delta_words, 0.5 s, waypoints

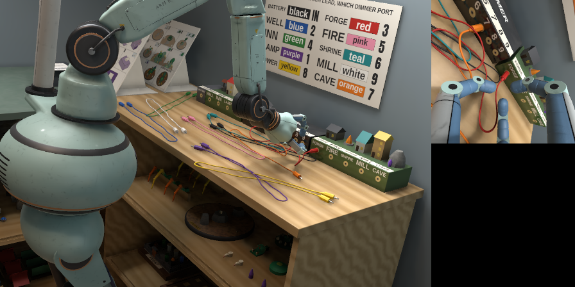R 304 474 1393, 69 50 52, 72 -45 -53, 27, tips 0 -22 133, 19 11 133, -19 11 133. Base. Camera 539, 4 34 94, 99 -11 0

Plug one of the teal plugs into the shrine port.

R left 125 up 34 away 130 tipnear 11 ccw 28 tipleft 5t500500500i501501500m500500500 B500500500
